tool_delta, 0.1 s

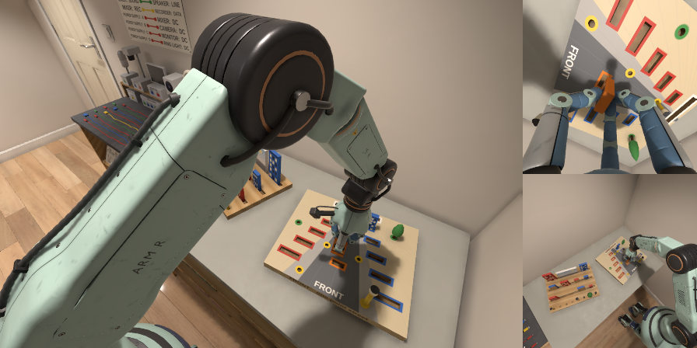R 201 571 350, -4 100 -4, 51 5 86, 7, tips 0 -21 146, 7 3 145, -5 4 144. Base. Camera 683, -2 67 74, 100 3 0

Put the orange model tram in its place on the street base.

R486498522500499499493t500514494i493492495m511488490 B500500500
